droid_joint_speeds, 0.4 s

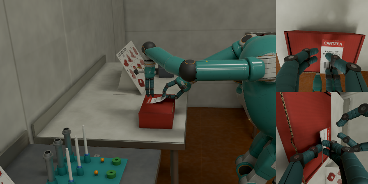R joints 80 22 -60 115 9 -109 80, 520 36 920, 81 1 -58, 58 0 81, 0, tips 0 -7 145, 12 8 146, -12 7 146. L joints 106 36 -62 66 -95 100 -38, 594 70 945, -1 0 -100, 1 -100 0, 17, tips 0 17 144, 12 -17 146, -12 -18 146. Torso joints 424. Base. Camera 360 1636 1548, 18 -92 -35, -98 -17 -5

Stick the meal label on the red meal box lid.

[0.00, 0.00, 0.00, 0.00, 0.00, 0.00, 0.00, 1.00, 0.000, 0.000, 0.000, 0.000, 0.000, 0.000, 0.000, 0.000, 0.000, 0.04, -0.13, -0.02, -0.09, -0.02, -0.02, 0.05, 0.81, 0.000, 0.000, 0.000, 0.000, 0.000, 0.000, 0.000, 0.000, 0.000, 0.000, 0.000, 0.000, 0.000]
